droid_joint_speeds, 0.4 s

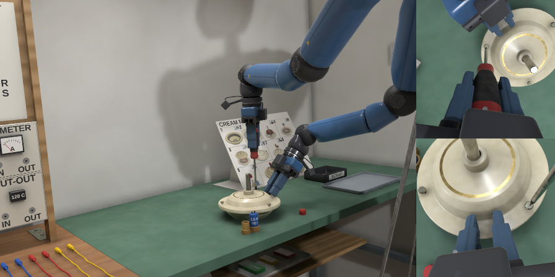R joints 4 2 74 43 -62 -80, 506 -111 64, 34 58 -74, 86 -51 0, 19. L joints -35 43 50 0 -93 -134, 566 -122 216, 0 0 -100, -19 98 0, 30. Torso joints 838. Base. Camera -80 1169 438, 53 -84 -14, -85 -53 -6

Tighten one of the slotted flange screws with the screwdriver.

[0.00, 0.00, 0.00, 0.00, 0.00, 0.00, 0.79, 0.00, -0.01, 0.01, -0.01, 0.00, 2.21, 1.00, 0.000, 0.000, 0.000, 0.000]
